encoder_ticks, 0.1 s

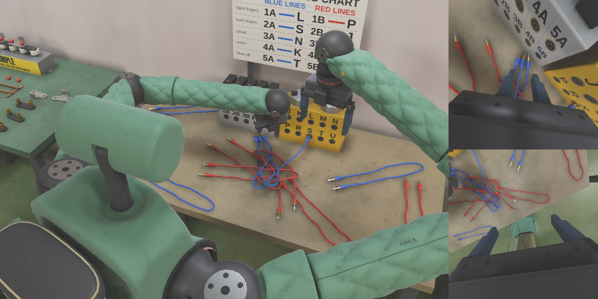R joints 103 43 -76 117 -71 106 -103, 629 -129 367, 0 0 -100, 0 -100 0, 110. L joints 82 37 -86 106 57 -106 118, 812 176 91, 30 40 -86, 81 -59 1, 34. Torso joints 631. Base. Camera -256 -527 1076, 58 49 -65, 62 -78 -3
3219,2539,1187,3376,1240,3253,880,110,2983,2474,1073,3254,2693,841,3393,34,631,0,0,2048

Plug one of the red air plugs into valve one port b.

3218,2540,1186,3376,1239,3252,880,110,3059,2518,971,3263,2794,834,3571,34,632,0,0,2048
